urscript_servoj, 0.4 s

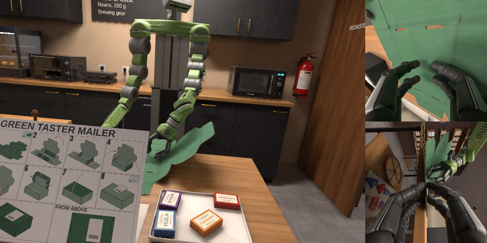R joints 21 4 19 33 127 -92 -98, 551 -120 782, 60 80 0, 0 0 100, 0, tips 19 -8 147, 18 8 147, -18 9 147, -18 -11 146. L joints -5 43 4 39 54 -87 -69, 690 27 808, 19 -48 -86, 12 88 -47, 23, tips 18 18 145, 18 -21 147, -18 -20 146, -18 21 147. Torso joints 704. Base. Camera 1629 187 1243, -96 -4 -28, -6 100 8
servoj([0.3649, 0.0673, 0.3311, 0.5802, 2.2081, -1.6007, -1.7038]) # right
rq_move(255) # right
set_thumb([0.019, -0.008, 0.147]) # right
set_index([0.018, 0.008, 0.147]) # right
set_middle([-0.018, 0.009, 0.147]) # right
set_ring([-0.018, -0.011, 0.146]) # right
servoj([-0.0873, 0.7544, 0.0633, 0.6849, 0.9475, -1.5157, -1.2078]) # left
rq_move(209) # left
set_thumb([0.018, 0.018, 0.145]) # left
set_index([0.018, -0.021, 0.147]) # left
set_middle([-0.018, -0.020, 0.146]) # left
set_ring([-0.018, 0.021, 0.147]) # left
set_torso([0.704])
set_base([0.000, 0.000, 0.0000])

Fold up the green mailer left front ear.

servoj([0.3631, 0.0733, 0.3280, 0.5757, 2.2075, -1.5980, -1.7048]) # right
set_thumb([0.019, 0.000, 0.143]) # right
set_index([0.018, -0.005, 0.141]) # right
set_middle([-0.018, -0.006, 0.141]) # right
set_ring([-0.018, 0.002, 0.141]) # right
servoj([-0.0872, 0.7621, 0.0397, 0.6673, 0.9406, -1.4761, -1.2446]) # left
rq_move(160) # left
set_thumb([0.017, 0.043, 0.150]) # left
set_middle([-0.018, -0.020, 0.147]) # left
